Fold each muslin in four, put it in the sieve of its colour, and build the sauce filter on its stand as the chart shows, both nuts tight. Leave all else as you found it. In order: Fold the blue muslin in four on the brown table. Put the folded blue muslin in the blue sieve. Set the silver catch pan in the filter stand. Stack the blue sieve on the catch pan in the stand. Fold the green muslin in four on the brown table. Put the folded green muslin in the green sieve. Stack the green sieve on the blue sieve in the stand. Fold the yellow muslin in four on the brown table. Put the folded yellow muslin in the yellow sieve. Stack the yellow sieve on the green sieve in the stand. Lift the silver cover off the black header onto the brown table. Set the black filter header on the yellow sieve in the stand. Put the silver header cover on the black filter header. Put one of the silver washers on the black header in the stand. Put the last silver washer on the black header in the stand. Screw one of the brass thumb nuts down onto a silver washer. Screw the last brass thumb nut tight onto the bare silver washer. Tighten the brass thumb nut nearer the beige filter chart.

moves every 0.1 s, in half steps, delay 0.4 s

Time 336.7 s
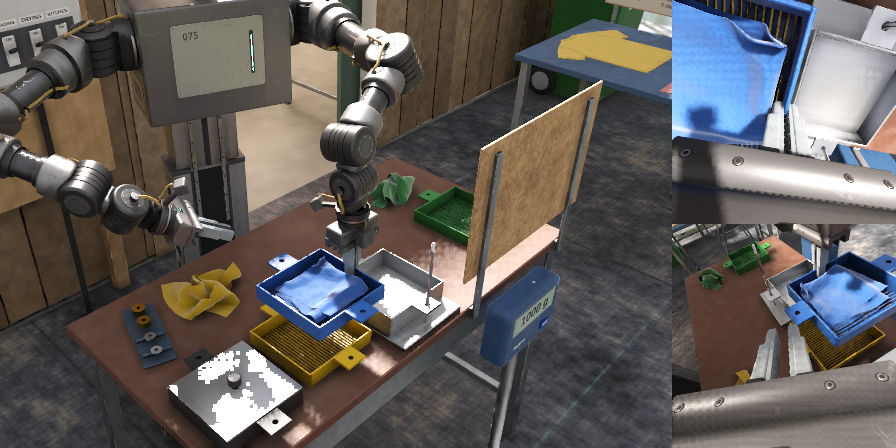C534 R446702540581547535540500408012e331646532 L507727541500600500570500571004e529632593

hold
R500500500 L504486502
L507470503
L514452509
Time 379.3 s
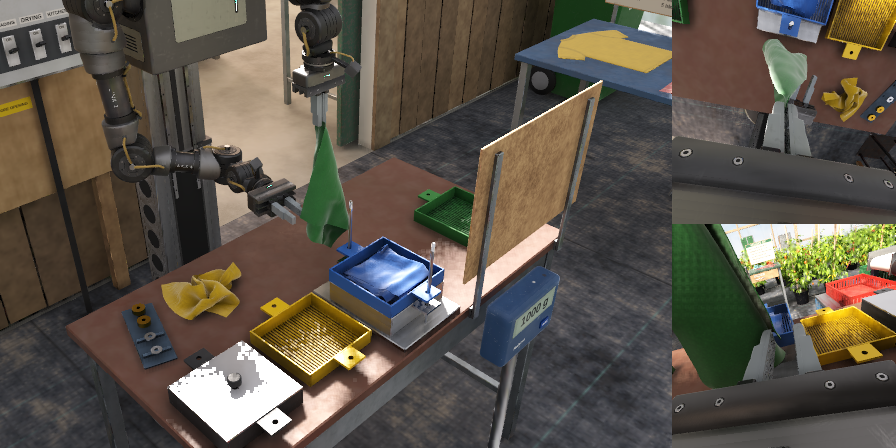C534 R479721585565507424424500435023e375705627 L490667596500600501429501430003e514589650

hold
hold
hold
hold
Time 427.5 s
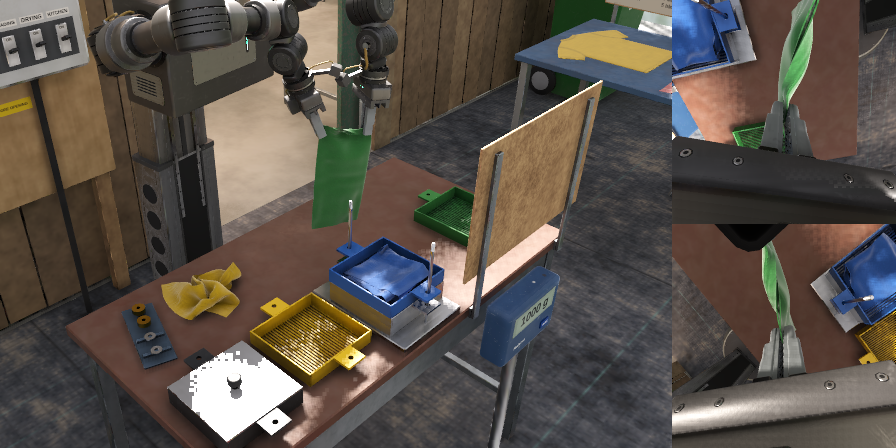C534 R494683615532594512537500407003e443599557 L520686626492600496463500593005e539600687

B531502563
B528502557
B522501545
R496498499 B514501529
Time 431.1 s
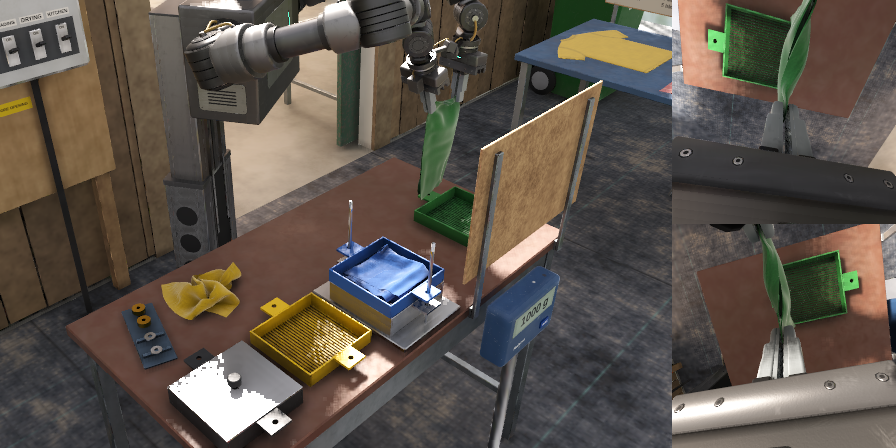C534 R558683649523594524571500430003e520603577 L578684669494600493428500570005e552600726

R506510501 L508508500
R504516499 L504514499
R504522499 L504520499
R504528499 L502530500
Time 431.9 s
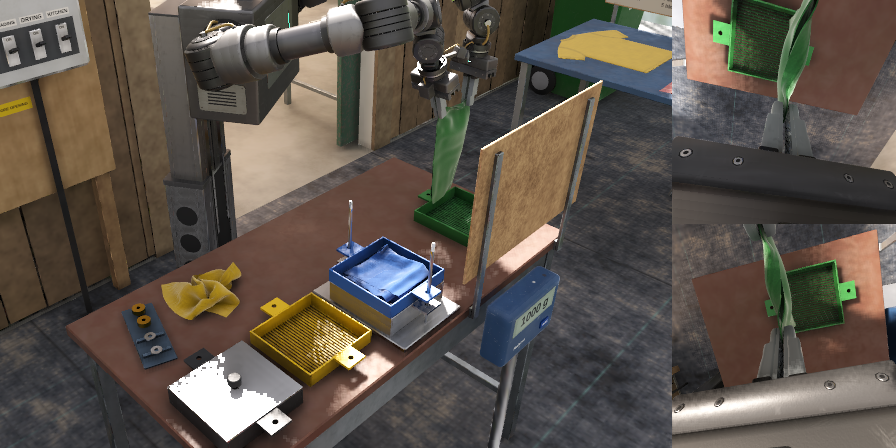C534 R565687650524594525572500430003e522606579 L584688670494600493428500570005e553603724

hold
hold
hold
hold
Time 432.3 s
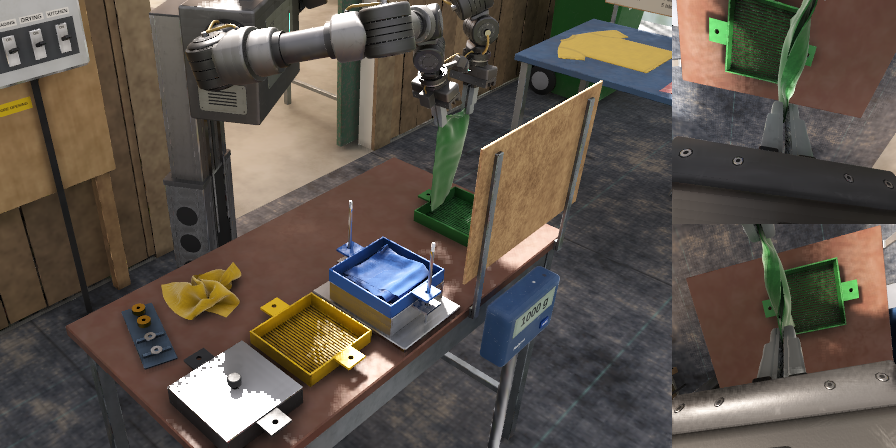C534 R565692650524594525572500430003e523610579 L584694670494600493428500570005e555607724

hold
hold
hold
hold
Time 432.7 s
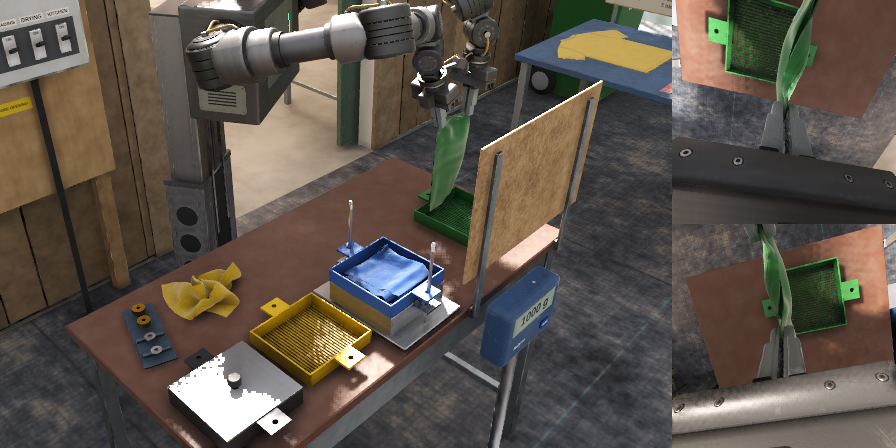C534 R565693650524594525572500430003e523610579 L584694670494600493428500570005e555607724

hold
hold
R501494498 L501490498
R503486495498500500500 L503484495
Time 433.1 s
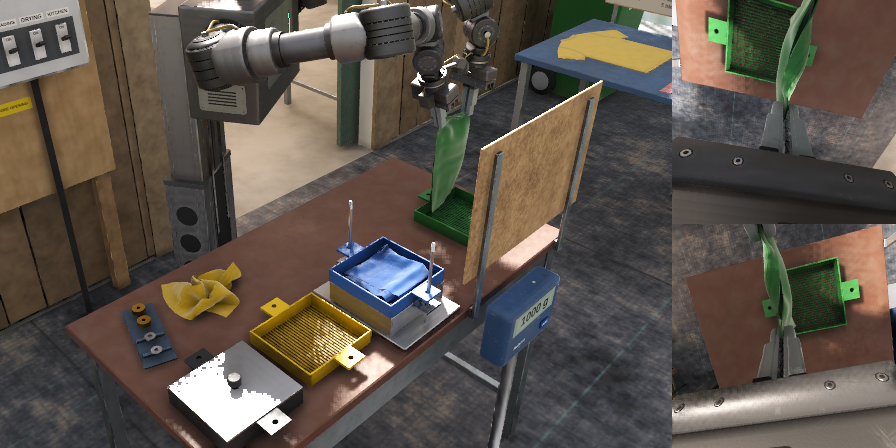C534 R565693650524594525572500430003e523610579 L584694670494600493428500570005e555607724

R504484491 L504482491502500500500
R504488491 L504486491
R506496490500502500500 L506492490
R508500490 L506498490
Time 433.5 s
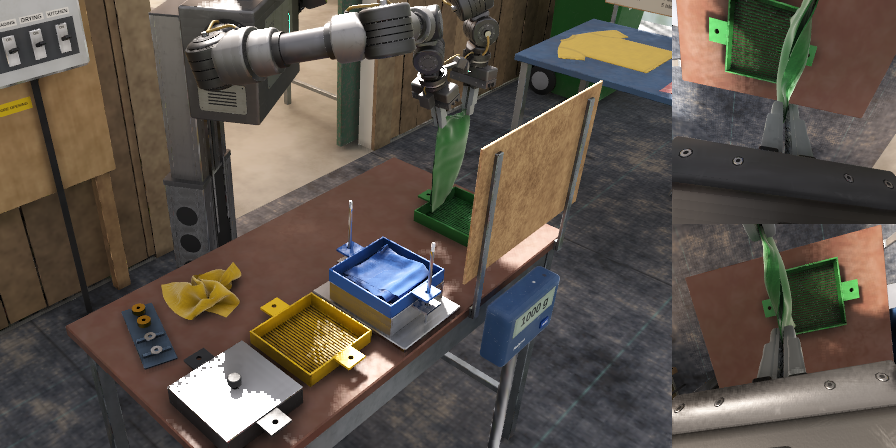C534 R565692650524594525572500430003e523610579 L585693669494600493428500570005e555607724

R510504489 L508504490
R510506489 L510506489
R506504492 L506506492
L503502495
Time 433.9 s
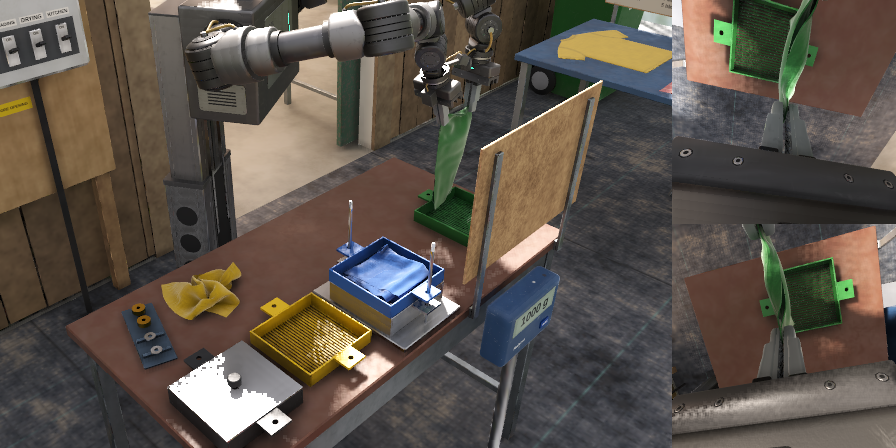C534 R566690648524594524571500430003e522608579 L586691667494600494428500570005e554606721

hold
hold
hold
hold
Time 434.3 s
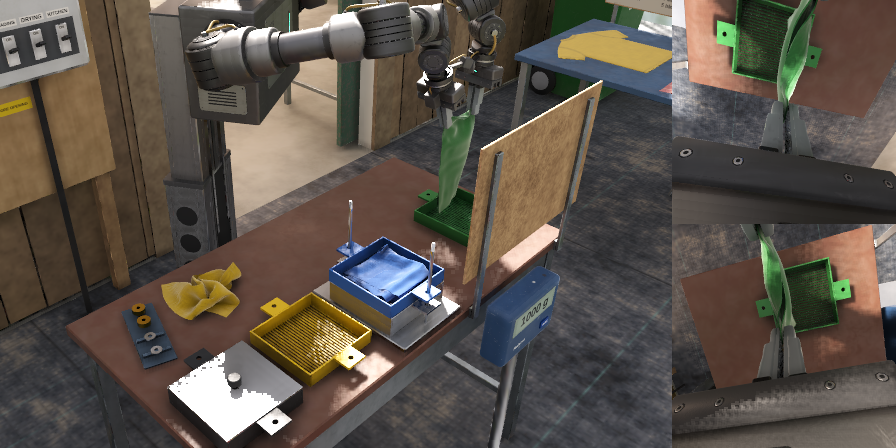C534 R568691646524594524571500430003e522609578 L587692666494600494428500570005e554607718

hold
hold
hold
hold
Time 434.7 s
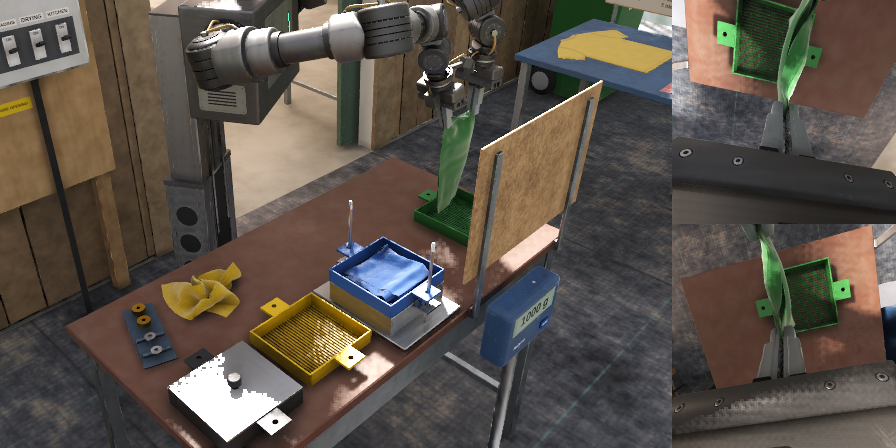C534 R568691646524594524571500430003e522609578 L587692666494600494428500570005e554607717

hold
hold
hold
hold
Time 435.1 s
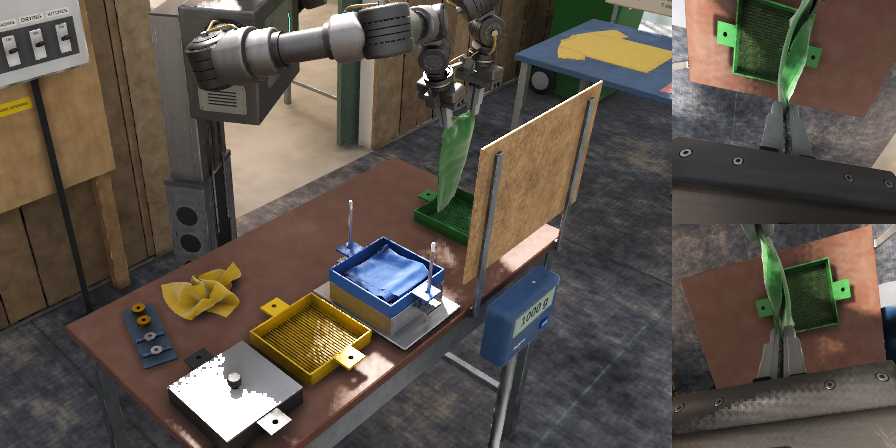C534 R568691646524594524571500430003e522609578 L587692666494600494428500570005e554607717

hold
hold
hold
hold
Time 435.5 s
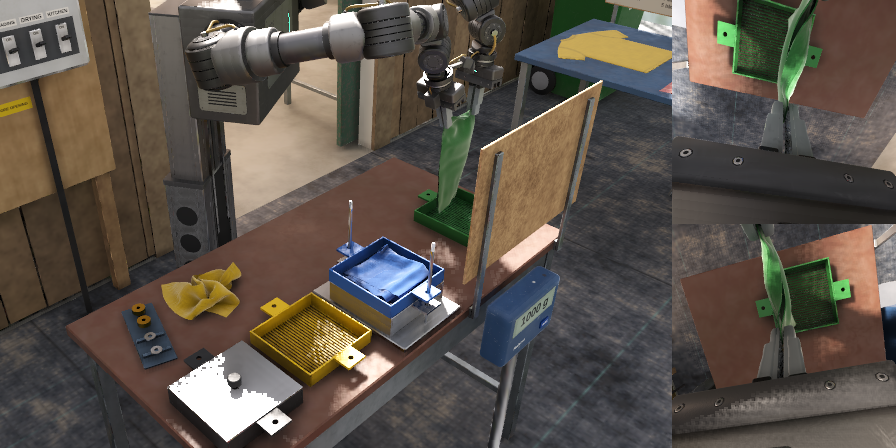C534 R568691646524594524571500430003e522609578 L587692666494600494428500570005e554607717

R497500503500502500500 L500500500500502500500
R494502508500506500500 L500502500500506500500
R489504513500510500500 L500504500500510500500e499496494
R489506515500512500500 L500506500498512500500e499494494
R489508513500512500500 L500506500498514500500
R490510511500514500500 L502508500500516500500
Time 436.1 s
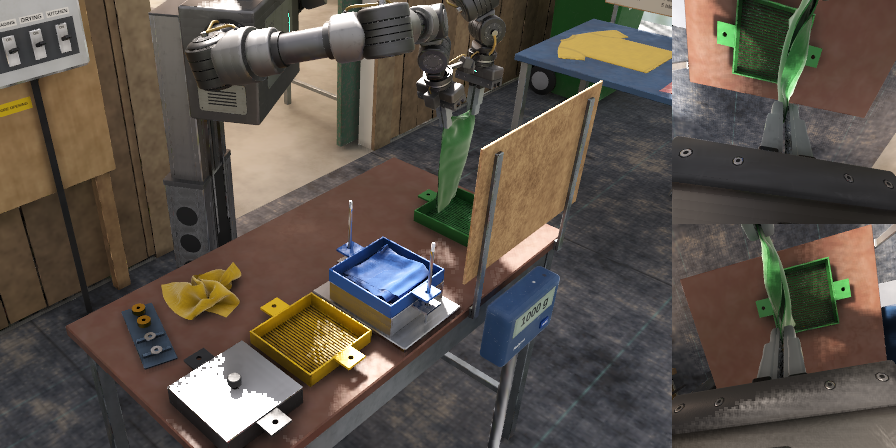C534 R568691646524594524570500429003e522609578 L587692666494600494429500571005e554607717

R494512508500514500500 L501510498500516500500
R495512505500514500500 L501512498500514500500
R499514502500512500500 L501512498500512500500
R498514500500510500500 L503512497500510500500
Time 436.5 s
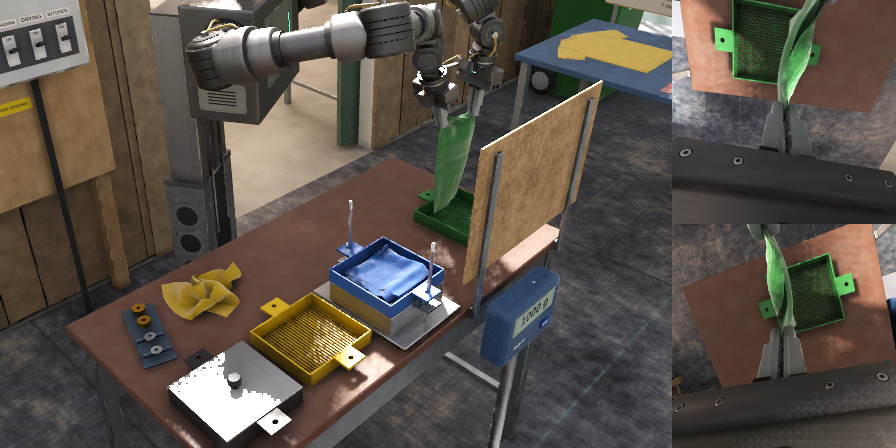C534 R566693649526594522565500424003e523610580 L587693666493600494436500576005e553606717

R501514498500506500500 L503514495
R503516495 L505516495
R506518492e501508498 L507518494
R508520492e501510496 L509520494500498500500
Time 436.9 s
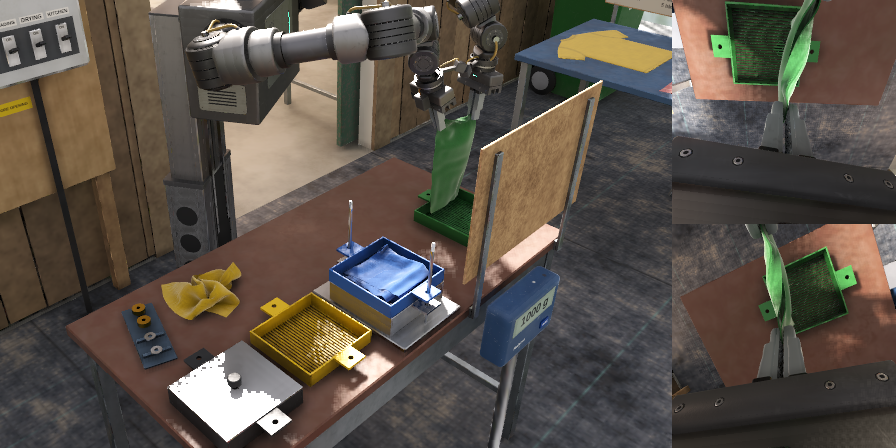C534 R565695650528594520558500418003e524611582 L588695665493600495443500582005e553607715

R512520489500496500500e501510494 L508522492500496500500
R515524486500494500500 L510522489500494498500
R517524484500494500500 L512524489500494498500
R518526481500494500500 L516526488500494500500
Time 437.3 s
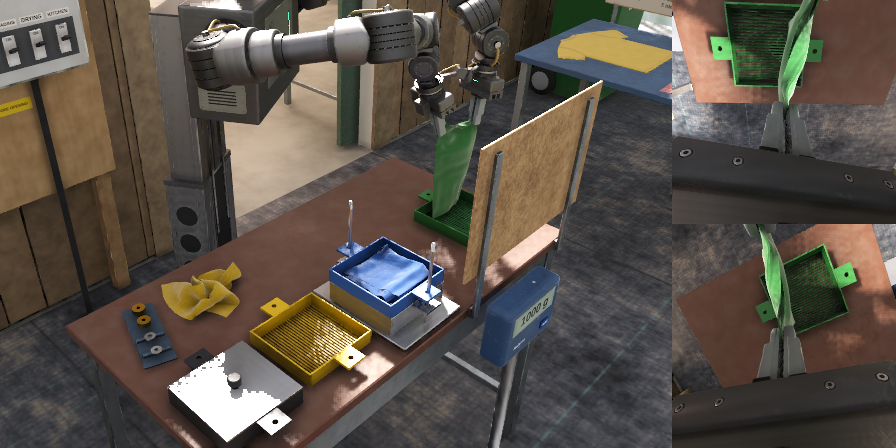C534 R566699649528594519556500417003e525613582 L589699664492600495444500583005e554609713

R518528481500494498500 L515528486498494499500
R522528479497494497500 L517528484495494497500
R522530479495494495500 L517530484495494495500
R522530479495494495500 L517530486495494495500
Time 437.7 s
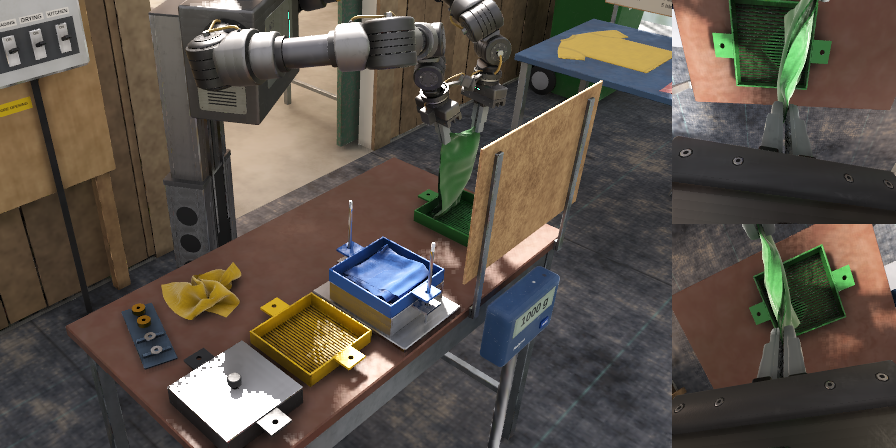C534 R569703646527594520559500419003e525616581 L591704662493600495441500581005e554613710

R522532479495494495500 L517532484495492495500
R523530476495494495500 L518530481493492496500
R521532477493494496500 L518532479492494494500
R523532476492494494500 L520532481492494494500
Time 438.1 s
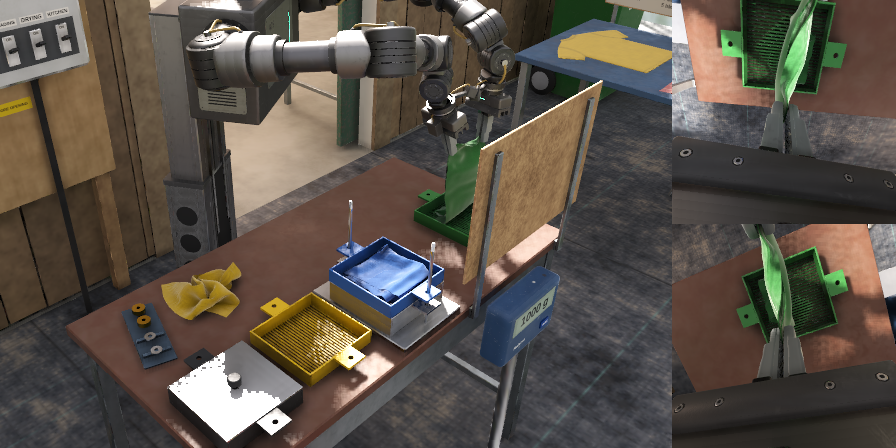C534 R573709642528594519562497422003e525620579 L595709659495600492438503578005e555619707

R522530479492494492500 L521532483492494494500
R524530478492494492500 L520530481492494494500
R521530477492496494500e504514507 L520530481492496492500
R522530479492496494500e504514509 L520530481492496492500
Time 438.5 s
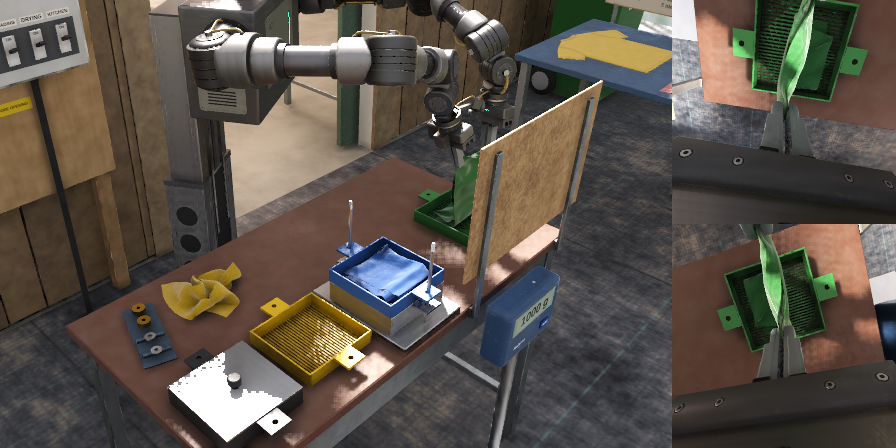C534 R577715637530594517565492425003e526624579 L598716656499599488435508575005e555624705

R520532479492496492500e504518507 L519532483492496492500
R518532481492496492500e501518504 L517532484492496492500
R518530481492498492500 L515532484492498492500
R517528484492498494500 L515528484492498494500
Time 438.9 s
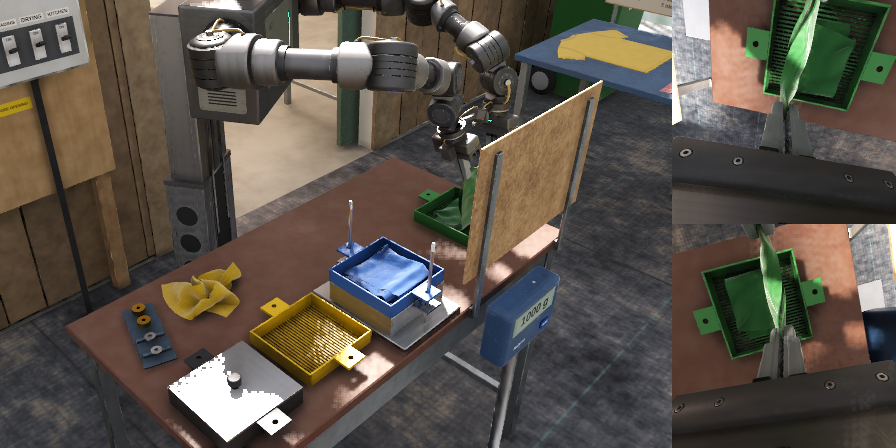C534 R582722633534593513568485428003e526628579 L602722652504598483433515572005e555630704

R512524489495498495500 L513524487492498494500
R508518490497498495500 L510518491495498495500
R505510495497500497500
L501502498
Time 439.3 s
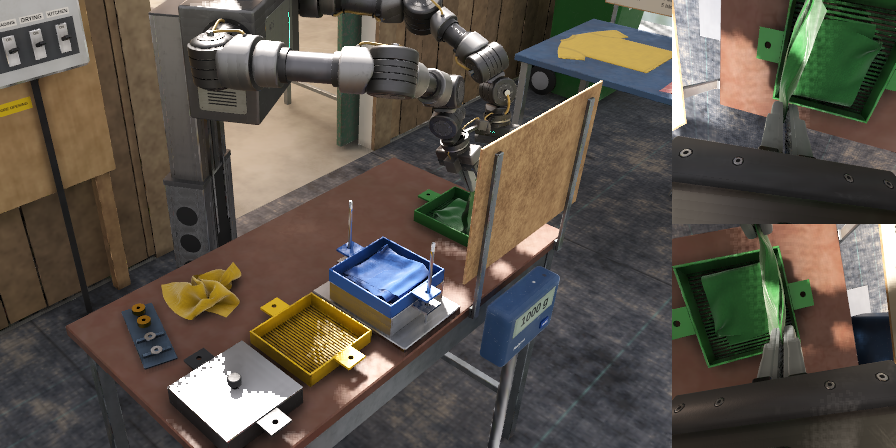C534 R586728629539592509568478430003e527631581 L605728649509597478432522570005e555636703

hold
hold
hold
hold
